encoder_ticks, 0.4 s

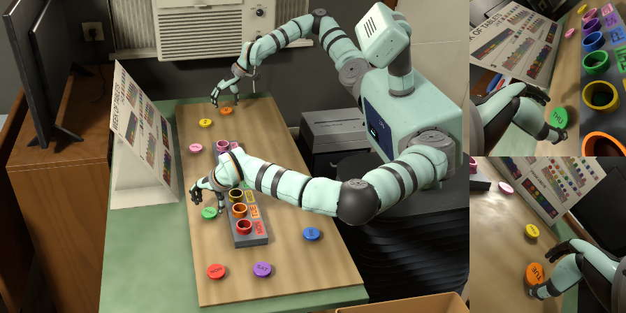R joints 66 109 -57 114 96 -50 49, 522 -418 50, 0 1 -100, 100 0 0, 57, tips 13 4 105, 18 74 105, 4 74 105. L joints 100 59 -79 85 110 -56 18, 649 119 47, 0 0 -100, -70 71 0, 58, tips 13 -4 104, 18 -74 105, 4 -75 105. Torso joints 136. Base. Camera 734 1068 871, -13 -81 -57, -99 17 -1
2795,3290,1396,3350,3136,1475,2610,57,13,4,105,18,74,105,4,74,105,3190,2717,1153,3014,3303,1406,2252,58,13,-4,104,18,-74,105,4,-75,105,136,0,0,2048

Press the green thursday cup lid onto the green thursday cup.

2789,3289,1392,3353,3121,1484,2618,58,13,4,105,18,75,105,3,74,105,3190,2717,1153,3014,3302,1406,2252,58,13,-4,104,18,-74,105,4,-75,105,136,0,0,2048
